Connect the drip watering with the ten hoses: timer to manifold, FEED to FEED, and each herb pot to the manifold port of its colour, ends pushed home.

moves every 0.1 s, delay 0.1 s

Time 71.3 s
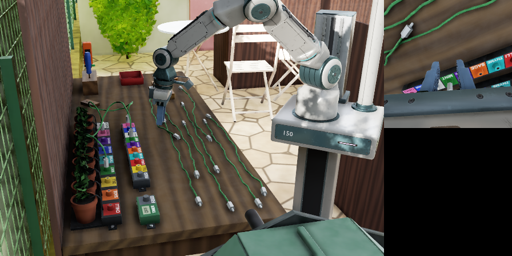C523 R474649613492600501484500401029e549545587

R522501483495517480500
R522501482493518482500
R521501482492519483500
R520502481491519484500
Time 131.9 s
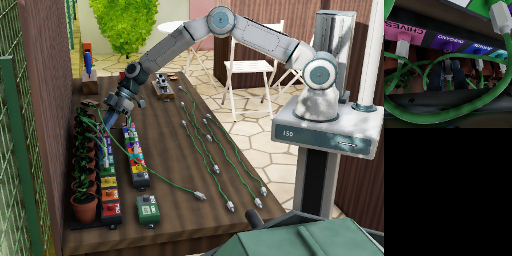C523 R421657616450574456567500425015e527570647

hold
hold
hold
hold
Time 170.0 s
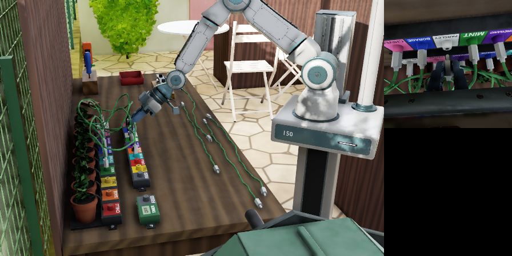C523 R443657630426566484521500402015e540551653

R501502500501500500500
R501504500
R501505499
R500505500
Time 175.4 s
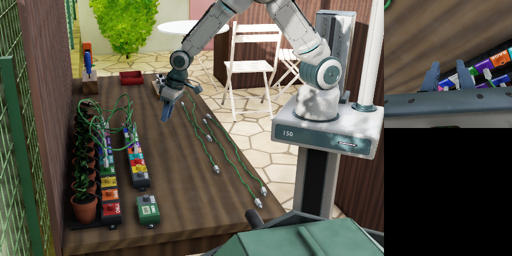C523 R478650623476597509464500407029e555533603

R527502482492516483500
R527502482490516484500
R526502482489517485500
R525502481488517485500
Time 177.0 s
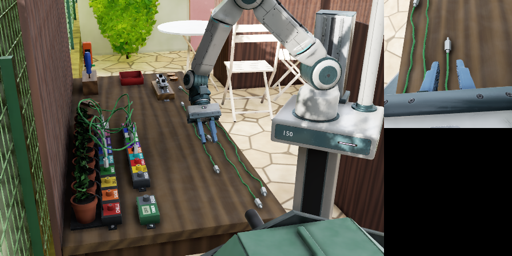C523 R515659588518569430403500476029e544540615

R501502498
hold
hold
R502504489500501500500
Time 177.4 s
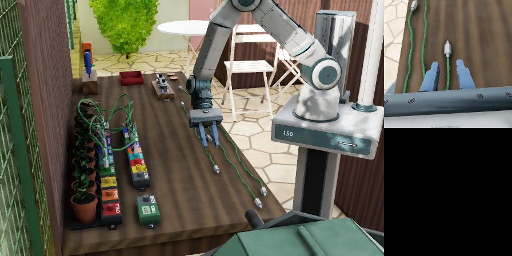C523 R516660586517568428403500477029e542542615

R505510477500502501500
R508515470
R508517471500502500500
R506518477
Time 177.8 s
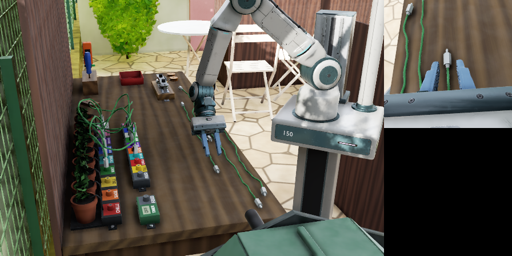C523 R518665576515568428402499479029e542543612

R504518484
R503516491
R501512495
R501506498
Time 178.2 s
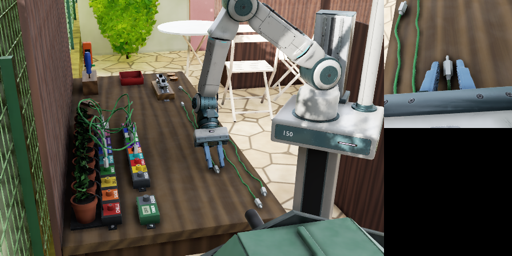C523 R519672570514567428402500480029e538548608

hold
hold
R500500500500501500471
hold
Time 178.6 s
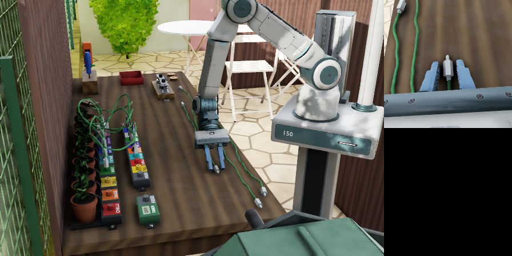C523 R519673570514567428402499481029e537550608

hold
hold
hold
hold
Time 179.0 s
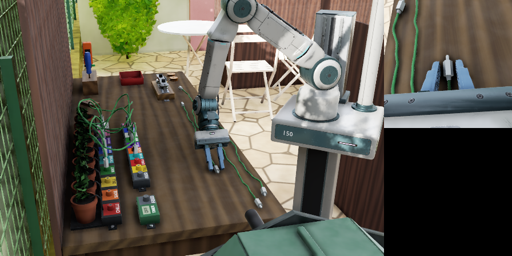C523 R519673570513567427402499481016e537550608

hold
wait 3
R500489500500499500500
R499477500502497501500
R498467500506493502500
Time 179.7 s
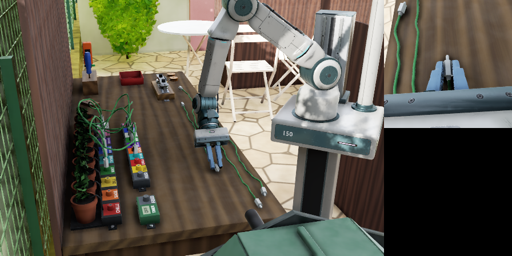C523 R519670570514568428402499480015e538548608

R497463500510489503500
R495461499514486504500
R492462498516484506500
R488464496516482507500
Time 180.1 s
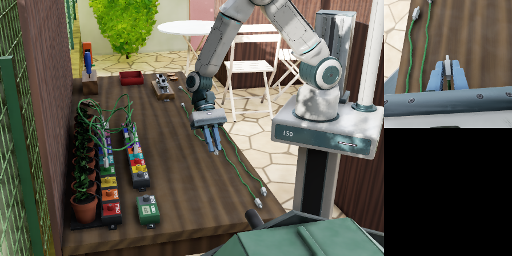C523 R517654570521579443407499464015e551536604

R483466494515482508500
R477470491514482509500
R472475488514482510500
R468481486514482511500
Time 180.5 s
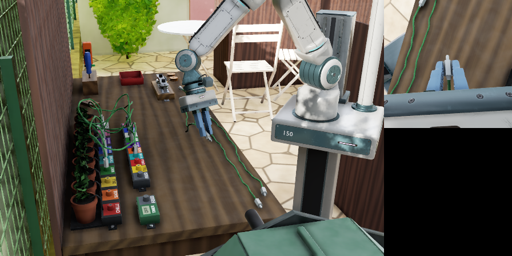C523 R509640567523592468420499440015e562530597

R464486485513483512500
R462491484511483513500
R460494483510483514500
R460496483510482515500
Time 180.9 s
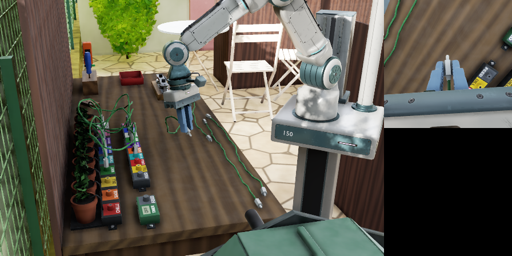C523 R493634560511599491438499422015e562534588

R459497483509482516500
R457498485508483516500
R456499486507483516500
R456500486506482517500
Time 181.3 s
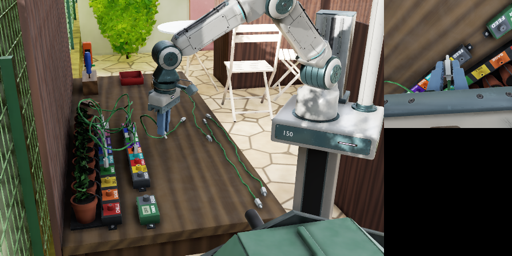C523 R475633554489599505460500408015e559541579

R456501487505482518500
R455503488503483518500
R455507489502483518500
R458513490501482518500
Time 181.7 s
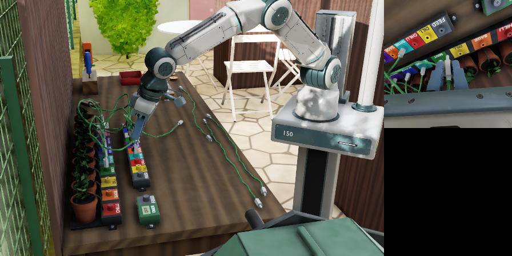C523 R456634548463593505486500401015e556548574

R461519491500482518500
R467526492499483517500
R474532493498484516500
R483533496498487513500
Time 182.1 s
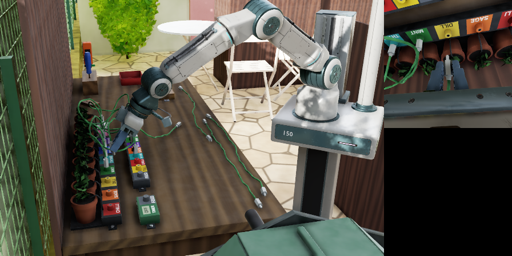C523 R440643544441581494511501401015e550555574

R490531498498492509500
R496526499498496504500
R499520500
R500511501
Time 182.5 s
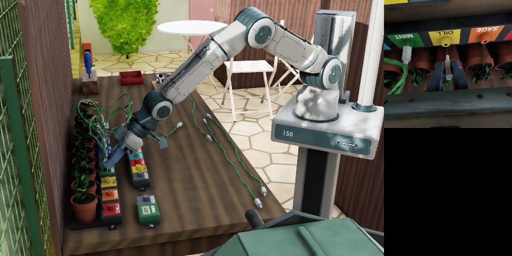C523 R436655543434574485522500402015e545561574

hold
hold
hold
hold
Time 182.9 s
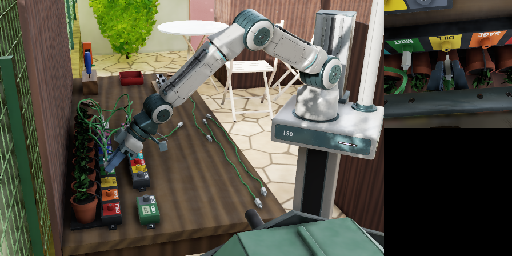C523 R436656543434574485522500402015e544563574

R500502501501500501500
R500504501501501501500
R501505501
R500505501
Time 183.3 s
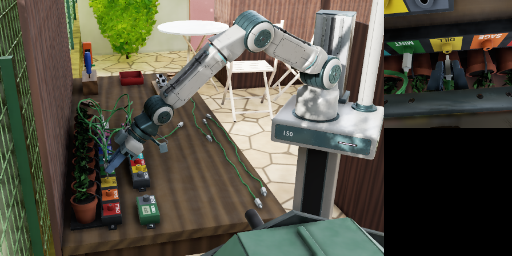C523 R437658543433573486521501402015e544563573

R500505501
R500506500
R500506500
R500506500
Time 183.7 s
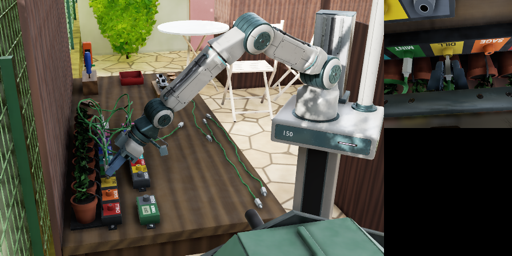C523 R437660543433573486521501402015e544565572

R500508500
R500510500
R501511501
R501513501
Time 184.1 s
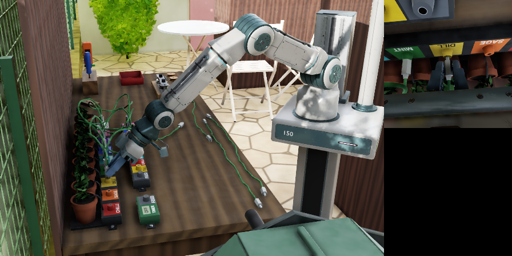C523 R437660543432572486521501402015e544566571

R500514501
R500516501
R500518501
R500520501
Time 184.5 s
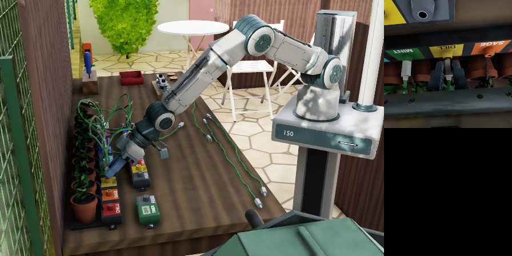C523 R437661543431571485521500402015e543566571

R500522501
R500525501
R500527501
R500528501
